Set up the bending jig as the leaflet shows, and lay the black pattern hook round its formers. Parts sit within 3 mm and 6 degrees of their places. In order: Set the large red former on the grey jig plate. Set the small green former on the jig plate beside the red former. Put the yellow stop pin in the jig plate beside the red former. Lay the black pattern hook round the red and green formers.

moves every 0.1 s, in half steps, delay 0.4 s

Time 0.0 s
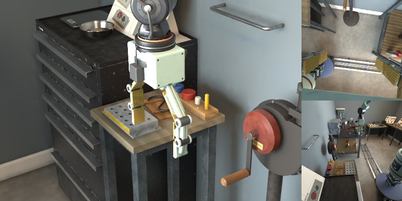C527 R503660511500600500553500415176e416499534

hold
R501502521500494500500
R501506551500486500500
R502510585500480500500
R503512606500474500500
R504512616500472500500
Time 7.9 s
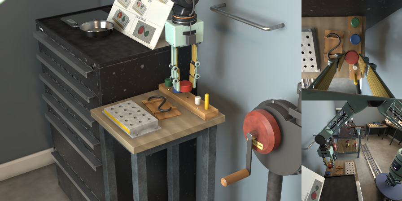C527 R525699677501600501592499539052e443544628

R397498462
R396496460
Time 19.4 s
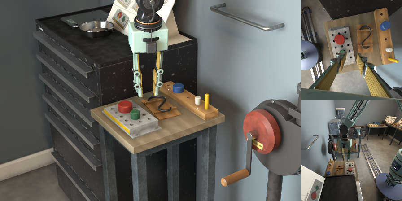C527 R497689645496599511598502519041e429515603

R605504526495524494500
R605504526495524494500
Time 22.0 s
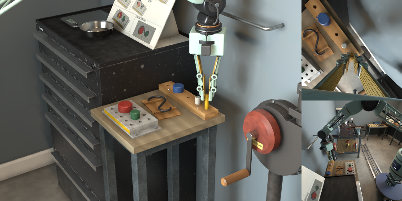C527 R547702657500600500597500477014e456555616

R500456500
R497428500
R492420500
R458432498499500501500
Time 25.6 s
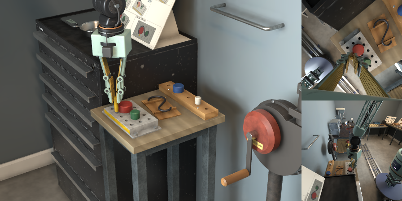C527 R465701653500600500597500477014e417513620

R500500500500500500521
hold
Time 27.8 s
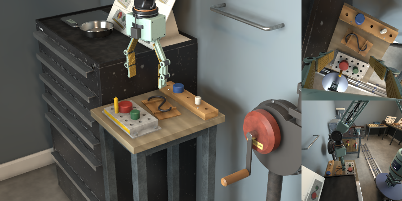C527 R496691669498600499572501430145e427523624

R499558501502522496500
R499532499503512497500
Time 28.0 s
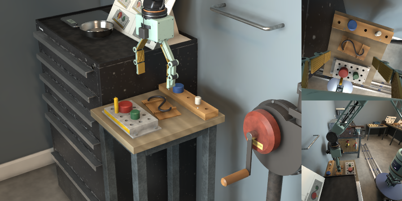C527 R503694672498600499562500421158e431529626

hold
hold
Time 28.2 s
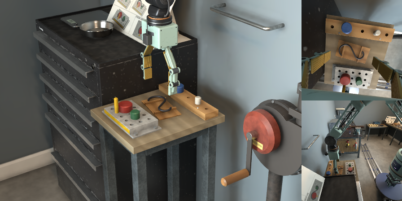C527 R505702673498600499550500413158e435535628

hold
R500518500
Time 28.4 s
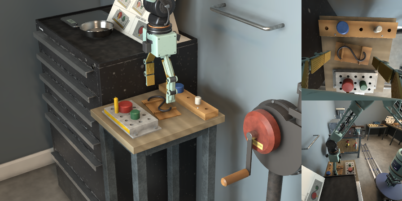C527 R505709674499600499542500409158e437539630

R500536500
R501540501
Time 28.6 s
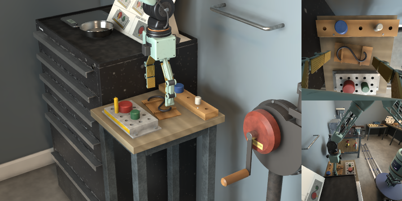C527 R505710673499600500540500408158e438539630

R501524501499500499465
R500510500
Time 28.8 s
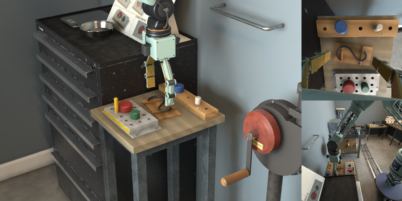C527 R505710673500600500540500408158e438539630

hold
hold
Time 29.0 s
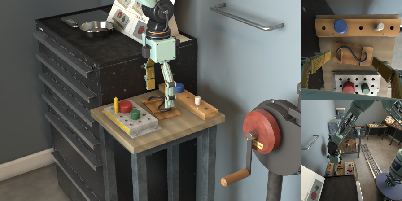C527 R505715673499600500540500408158e440543631

hold
hold
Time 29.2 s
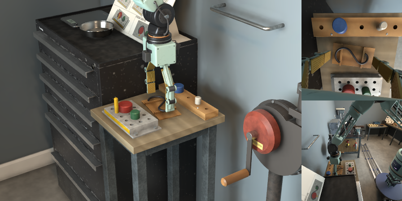C527 R505717673500600500540500408151e440544632

hold
hold
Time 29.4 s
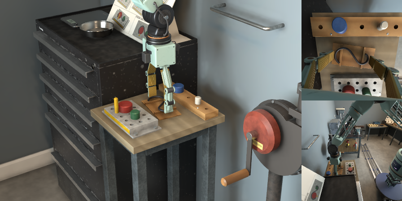C527 R505717673500600500540500408133e440544632

R500480500501498501500
R499456499
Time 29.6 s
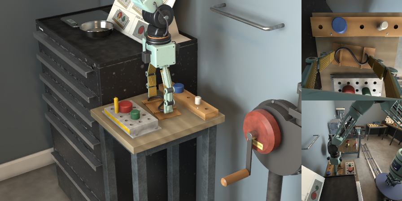C527 R505717673500600500540500408133e440544632

R493430495498496504500
R485422489497494506500
R460438469495492507500
R437462449495492507500
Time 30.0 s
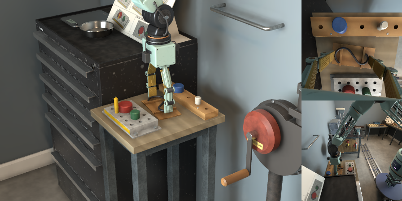C527 R505716673500600500541500409133e440543631

R422486436495492507500
R419496436495492510500
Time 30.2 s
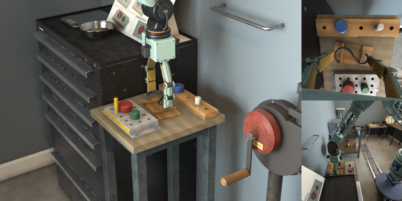C527 R505710673500600500542500409133e437538629

R423504437495492510500
R429510443495492510500
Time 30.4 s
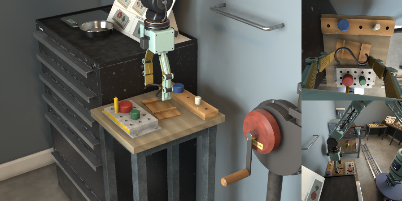C527 R501702671498600499544500410133e434533627

R448516458495494507500
R467522473495496507500
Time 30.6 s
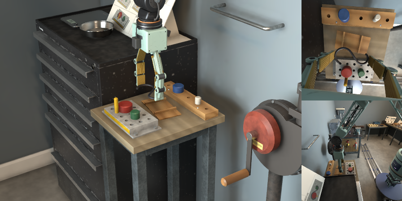C527 R491700663496600498548500412133e429525623

R485518489
R494508497
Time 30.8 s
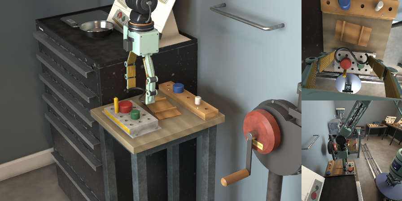C527 R485701658495600497550500413133e428523622

hold
hold
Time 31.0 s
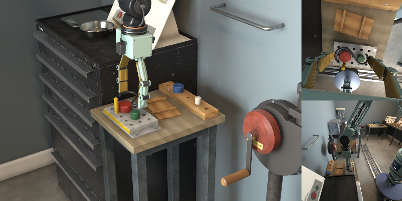C527 R479702653493600496552500414133e427522620

R500508500
R500516500499500499500
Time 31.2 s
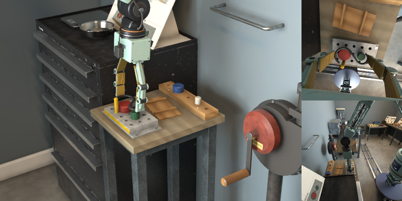C527 R478704651491599495552500415133e428523621

R500520500
R500516500
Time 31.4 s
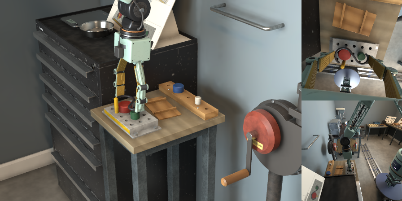C527 R478704652491599495552500415133e428523621

R499508499
R497506497501500499500
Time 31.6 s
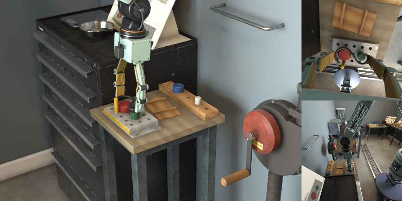C527 R478705652491599495552500415133e428523621

R494504497507500490500
R497506497511500482500
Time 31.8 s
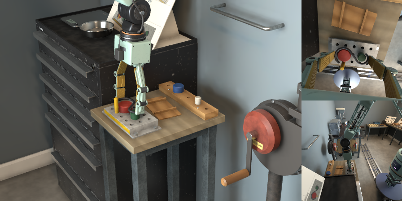C527 R478707652491599494552500415133e429525622

R499508499509500483500
R500512500503500494500
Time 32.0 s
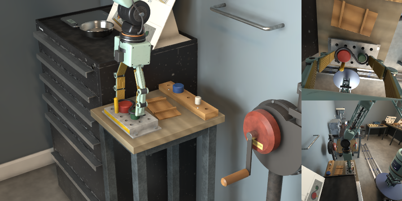C527 R477708651491599494552499415133e430525622

R501522501
R501522501
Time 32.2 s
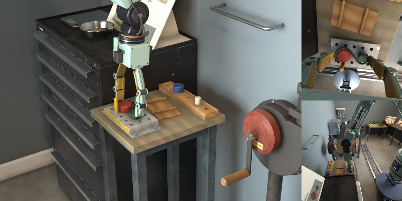C527 R477709651493600496552500415133e429525622

R500516500
hold
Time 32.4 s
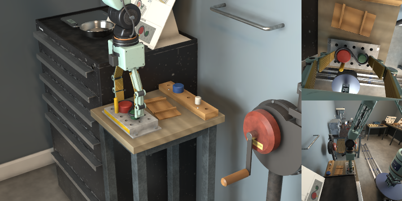C527 R477710651501600500552500415133e427522621

hold
R500500500500500500517
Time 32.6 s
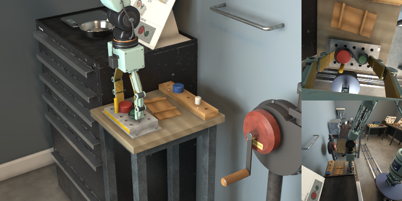C527 R477712651500600499552500415133e429524622

hold
hold
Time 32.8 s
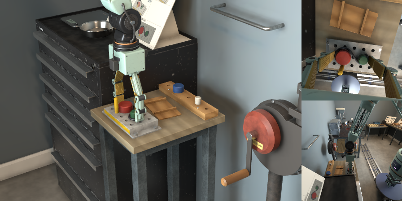C527 R477714651500600499552500415133e430525622

hold
hold
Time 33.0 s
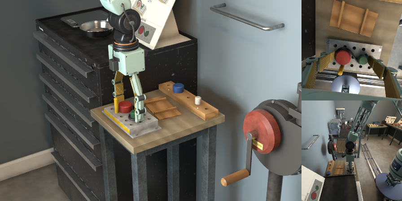C527 R477714651500600500552500415133e430525622

hold
R500488500
